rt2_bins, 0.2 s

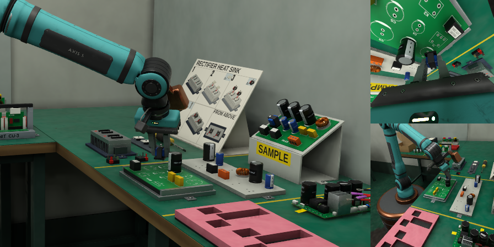R 545 -298 70, 37 21 -91, -51 86 -1, 25. Camera -610 -1416 442, 73 66 -18, 67 -74 4

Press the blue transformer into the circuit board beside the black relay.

0 119 131 126 128 128 178 254
